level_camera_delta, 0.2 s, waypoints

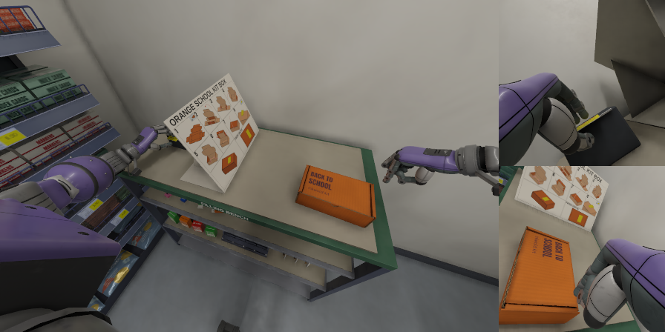R 391 365 299, -11 99 13, -64 -17 75, 0, tips 21 44 80, 17 47 124, 6 43 75, -10 40 66. L -333 427 566, 44 58 68, -31 82 -49, 24, tips 15 -28 124, 21 -66 126, 4 -66 125, -12 -67 121. Base. Head 20 46. Camera 1392, 0 72 69, 100 0 0

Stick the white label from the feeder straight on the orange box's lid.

R500500500t501500500i500501501m500500500r500500500 L499499499500500500501t500500500i500500500m500501499 B500500500
